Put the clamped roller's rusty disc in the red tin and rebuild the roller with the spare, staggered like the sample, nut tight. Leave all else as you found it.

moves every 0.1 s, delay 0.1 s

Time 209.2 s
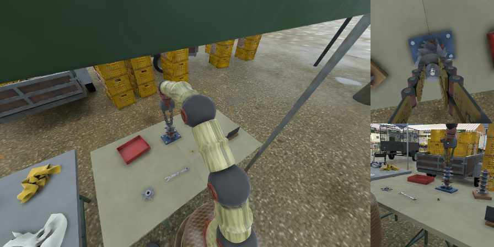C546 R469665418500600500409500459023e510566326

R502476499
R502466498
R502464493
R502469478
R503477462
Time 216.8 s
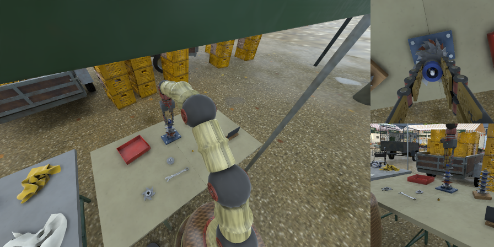C546 R469661418500600500409500459032e511564324

R496460488
R491473472
R485488457
R483504451
R484517453
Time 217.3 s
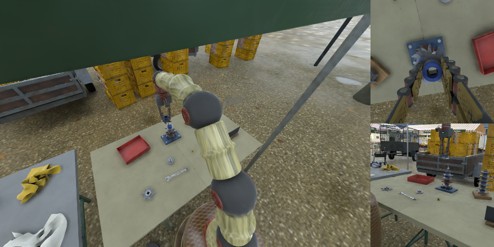C546 R464648404500600501409500459032e511554311

R486530461
R489538469
R492545475
R494547480
R496549484
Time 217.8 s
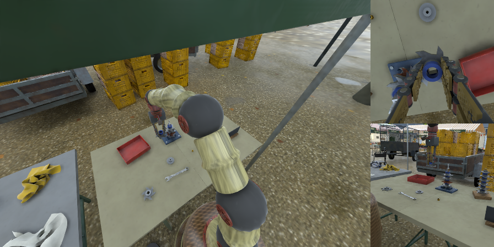C546 R457669387500600500409500459032e508555307

R497550489
R499549492
R499546494
R500540496
R501533497
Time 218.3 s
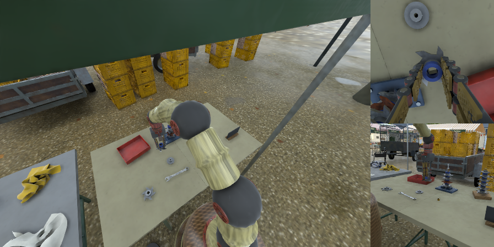C546 R455696382500600500409500459032e502564314

R502523499
R502517499
R501511500
R501507499500500500511
R501502499
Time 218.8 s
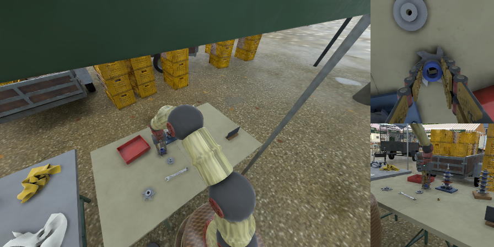C546 R455708382500600500409500459032e500569317

hold
hold
hold
hold
hold
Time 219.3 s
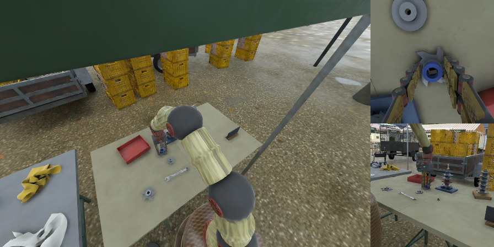C546 R455708382500600500409500459043e499569317

hold
R501488499
R501475500500500501505
R501461500
R502453500
R503449502
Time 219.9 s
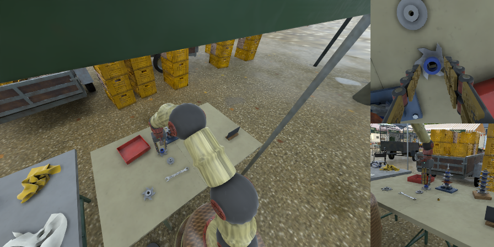C546 R455697382499600500409499459043e503562312

R503448505
R504448509
R506449512
R509452518
R511455524
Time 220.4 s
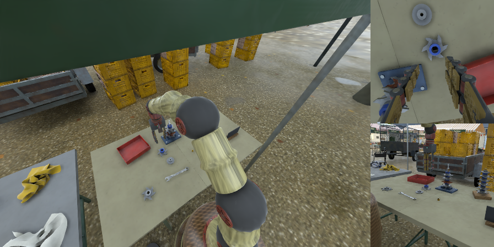C546 R457669387499600500409499459048e509554307

R514462532
R516470538
R518481543
R519490545
R517505541
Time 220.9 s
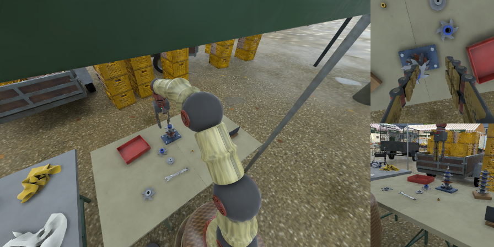C546 R465654407499600499409499459048e511558318

R514518533
R509528518
R504532505
R501532498
R501528499
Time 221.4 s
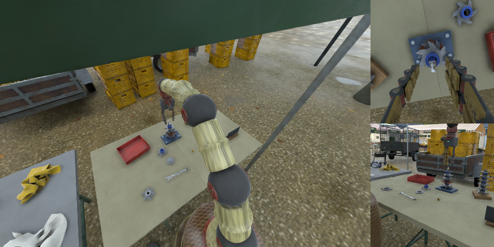C546 R469666418500600499409499459048e510567326

R501523500501500500500
R501518499
R501513499
R501510499
R502505499
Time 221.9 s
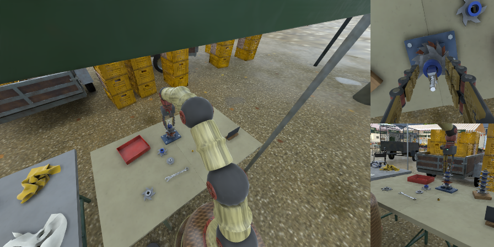C546 R469678418500600500409500459048e509570329

hold
R501498499
R501498499500500500460
R501498499500500500460
R501498499500500500460
hold
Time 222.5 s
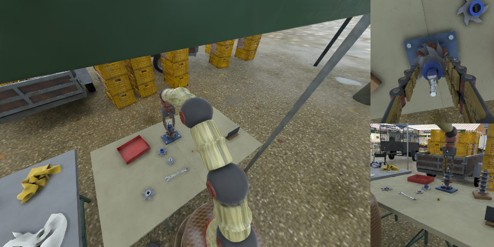C546 R469679418500600500409500459047e509570329

R501498499500500500460
R502498499500500500462
hold
hold
hold
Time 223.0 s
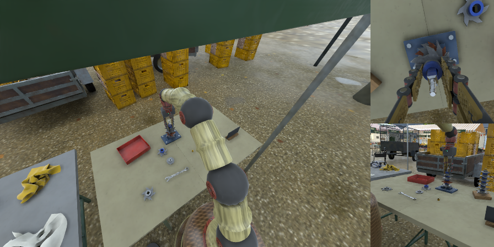C546 R469679418500600500409500459033e509570329

hold
hold
hold
R501487499
R501475499
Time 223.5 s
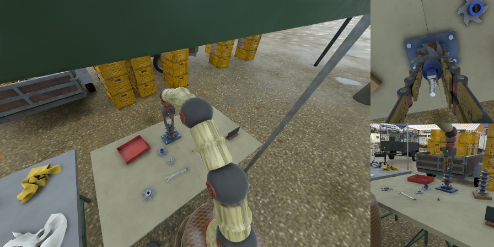C546 R469679418500600500409500459032e509570328

R502465499
R502461499
R502459499
R503459499
R508459498
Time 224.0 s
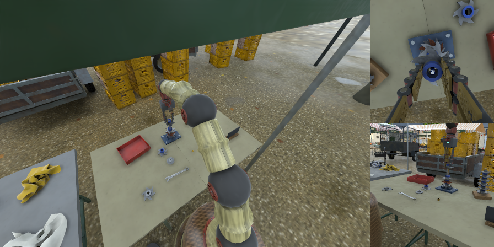C546 R469660418500600500409500459032e511564324

R516462496
R532476492
R546492489
R551508488
R547520489
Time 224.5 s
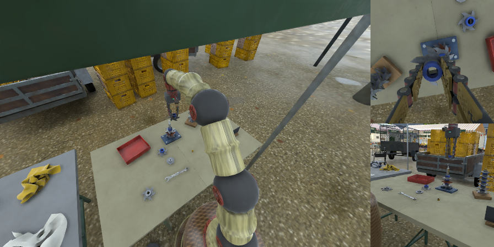C546 R485649415499600500409499459032e521555317

R539532491
R532539493
R525544494
R520547495
R515549496501500500500
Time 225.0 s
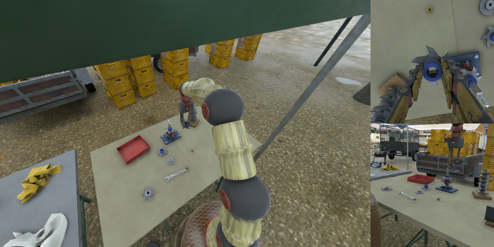C546 R502670411500600499409499459032e526557319

R511550496
R508549497
R506546498
R503539499
R502531499
